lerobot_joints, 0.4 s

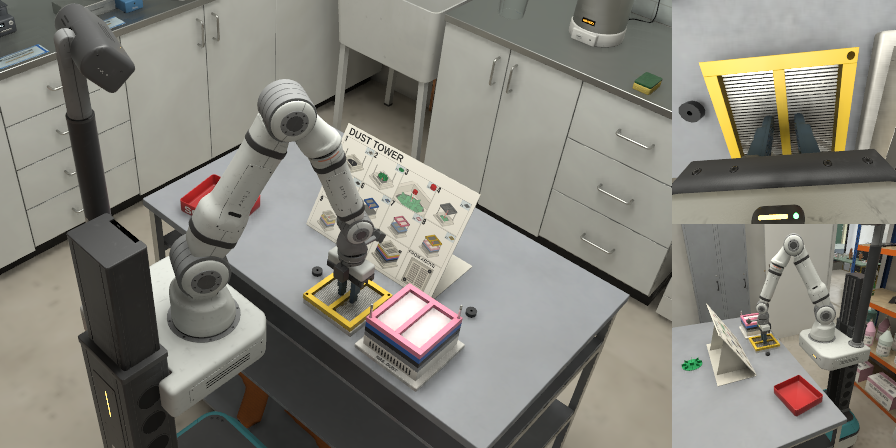R joints 25 23 136 0 21 -27, 382 -151 881, -1 0 -100, 2 -100 0, 26. Torso joints 512. Base. Camera -685 -1038 2283, 57 50 -65, 70 -72 6
{"j1.pos": 25.2, "j2.pos": 22.8, "j3.pos": 136.3, "j4.pos": 0.2, "j5.pos": 21.4, "j6.pos": -26.6, "grip.pos": 24, "t1.pos": 512.3, "forward.pos": 0.0, "left.pos": 0.0, "turn_left.pos": 0.0}

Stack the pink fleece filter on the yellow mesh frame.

{"j1.pos": 25.4, "j2.pos": 20.4, "j3.pos": 136.1, "j4.pos": 0.2, "j5.pos": 24.0, "j6.pos": -26.8, "grip.pos": 24, "t1.pos": 512.4, "forward.pos": 0.2, "left.pos": 0.0, "turn_left.pos": 0.0}
